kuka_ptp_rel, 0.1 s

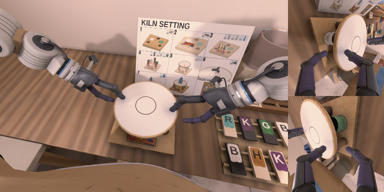R joints 101 45 -96 131 -45 11 -84, 285 -72 123, -9 65 -75, -10 -76 -64, 53, tips 0 -35 146, 0 35 146. L joints 94 64 -86 134 -53 13 -108, 311 156 120, 5 -65 -76, -10 -76 65, 45, tips 0 31 146, 0 -31 147. Torso joints 441. Base. Camera 96 14 479, 55 10 -83, 18 -98 0

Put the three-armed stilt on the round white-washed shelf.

R: PTP_REL {A1 1.09, A2 2.73, A3 0.06, A4 -0.03, A5 -1.73, A6 2.48, A7 -0.49}
L: PTP_REL {A1 1.99, A2 0.77, A3 0.77, A4 -0.45, A5 -2.34, A6 1.94, A7 -0.30}
L: GRIP(44.9)
